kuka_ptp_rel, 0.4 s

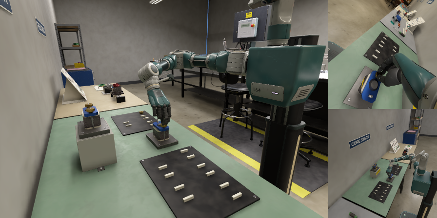R joints 97 69 -103 107 123 -62 -60, 451 -193 100, -1 0 -100, 3 100 0, 6, tips 15 36 125, 23 56 125, 6 57 125, -10 40 66, -21 39 59. Torso joints 685. Base. Camera 781 460 390, -43 -85 -31, -89 46 -3

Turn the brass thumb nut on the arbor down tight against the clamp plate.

PTP_REL {A1 2.44, A2 6.64, A3 -2.46, A4 14.13, A5 -30.68, A6 11.88, A7 53.86}
GRIP(6.6)
SET_index({index_x 0.2, index_y 0.9, index_z -0.1})
